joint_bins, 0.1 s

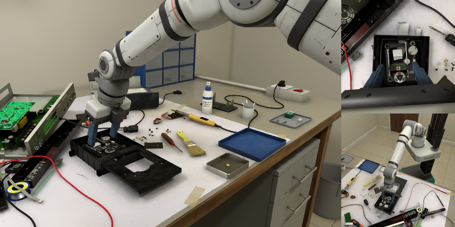R joints -47 56 62 3 41 -7, 580 575 53, 21 28 -94, 79 -61 0, 63. Torso joints 402. Camera -95 372 363, 94 2 -33, 3 -100 1

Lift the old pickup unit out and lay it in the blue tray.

128 129 128 128 127 128 146 128
